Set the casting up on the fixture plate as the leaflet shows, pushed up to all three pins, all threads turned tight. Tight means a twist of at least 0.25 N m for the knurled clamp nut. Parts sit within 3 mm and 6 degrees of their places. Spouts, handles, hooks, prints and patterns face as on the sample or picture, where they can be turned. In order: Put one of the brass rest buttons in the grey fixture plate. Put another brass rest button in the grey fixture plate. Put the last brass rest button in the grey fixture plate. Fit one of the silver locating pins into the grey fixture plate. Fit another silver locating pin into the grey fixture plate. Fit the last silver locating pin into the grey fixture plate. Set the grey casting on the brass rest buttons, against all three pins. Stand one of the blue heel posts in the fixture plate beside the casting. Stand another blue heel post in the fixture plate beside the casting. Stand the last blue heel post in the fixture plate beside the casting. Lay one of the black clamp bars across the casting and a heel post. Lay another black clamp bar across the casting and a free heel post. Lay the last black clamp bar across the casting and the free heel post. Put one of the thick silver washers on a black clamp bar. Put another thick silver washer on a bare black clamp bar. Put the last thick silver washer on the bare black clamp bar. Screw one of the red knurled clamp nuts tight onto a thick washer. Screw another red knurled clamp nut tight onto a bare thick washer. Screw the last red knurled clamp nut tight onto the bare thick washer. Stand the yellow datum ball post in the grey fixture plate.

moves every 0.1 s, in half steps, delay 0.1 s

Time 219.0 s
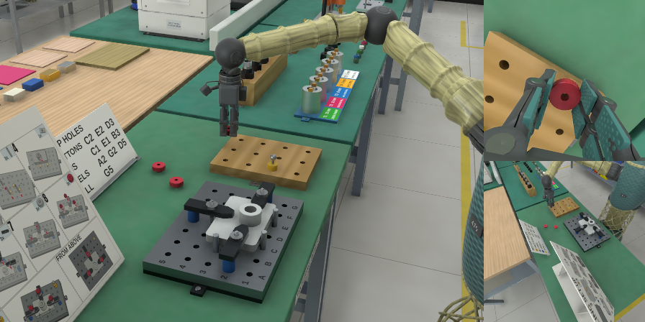C529 R501678634500600501505499600034e612609678

R525478393498470500500
R525478393498470498500
R527480393500470498500
R527480393500470500500e472478473
R525480393498470500500e468480471
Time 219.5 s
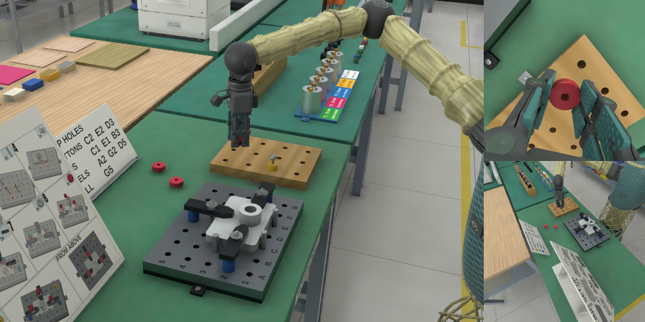C529 R508672606500600501477499597034e607602672

R525480395498470500500e467476466
R525480395498470500500e465472462
R527482393498470500500e462476460
R527484393498470500500
R524488399500472498500
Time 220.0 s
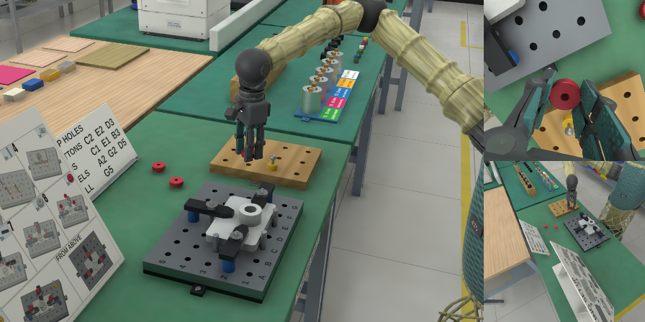C529 R514667577500600500451499587034e598596663

R523490404500474498500
R520496414498480500500e464486458
R518498428498486500500e471492467
R513504445498490500500
R511510455
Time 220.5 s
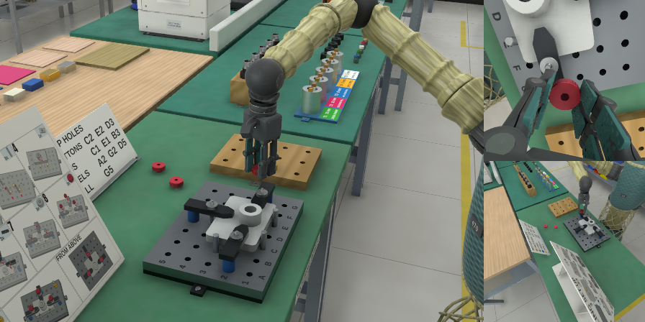C529 R520665553500600501433500575034e588590650

R509514469
R505514483
R501510494
hold
hold
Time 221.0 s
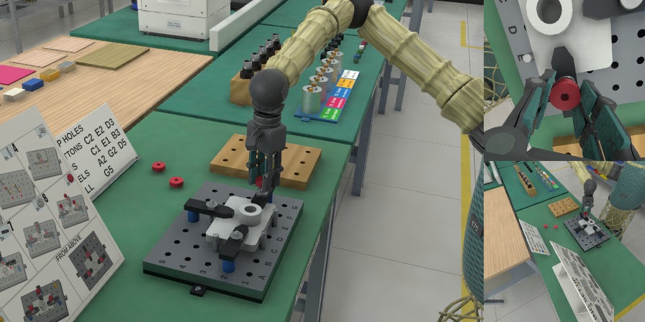C529 R522668545500600500432500573034e584589646

R500498498
hold
R498500500
hold
R498502500
R500502500
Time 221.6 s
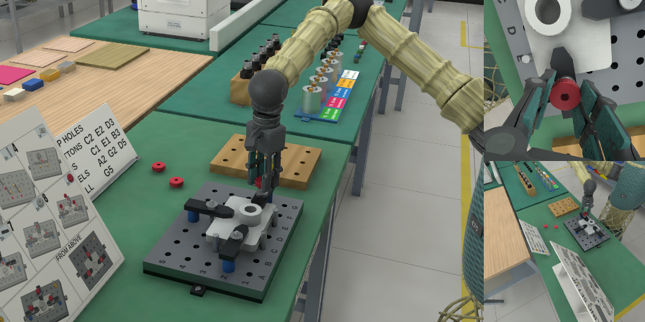C529 R522668545500600500432500573034e584589646

R500504500
R500504500
R500506498
R500506498500506500500
R502504498500544500500e503492496
